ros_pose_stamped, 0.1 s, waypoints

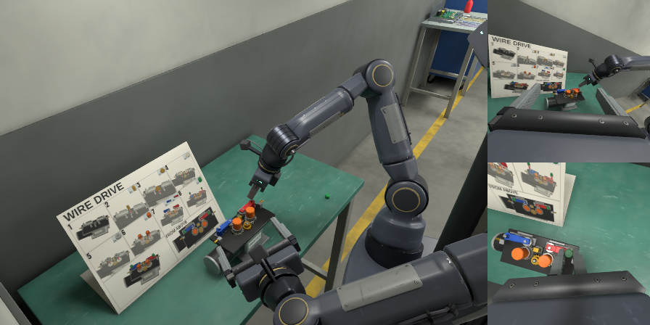R 490 -93 962, 39 1 -92, 3 -100 1, 15. L 371 235 1144, 65 -73 -21, -68 -69 26, 110. Base. Camera 196 664 1664, 32 -75 -59, -93 -38 -2
right_pose: {position: {x: 0.4905, y: -0.0927, z: 0.9616}, orientation: {x: -0.980, y: -0.016, z: -0.199, w: 0.001}}
right_gripper: {position: 0.0149}
left_pose: {position: {x: 0.3711, y: 0.2353, z: 1.1441}, orientation: {x: 0.747, y: -0.221, z: 0.533, w: 0.330}}
left_gripper: {position: 0.1100}
base: {forward: 0.0000, left: 0.0000, turn_left: 0.000}

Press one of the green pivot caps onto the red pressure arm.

right_pose: {position: {x: 0.4890, y: -0.0890, z: 0.9576}, orientation: {x: -0.980, y: -0.013, z: -0.198, w: 0.002}}
right_gripper: {position: 0.0000}
left_pose: {position: {x: 0.3711, y: 0.2350, z: 1.1442}, orientation: {x: 0.747, y: -0.221, z: 0.533, w: 0.329}}
base: {forward: -0.0004, left: 0.0001, turn_left: 0.001}
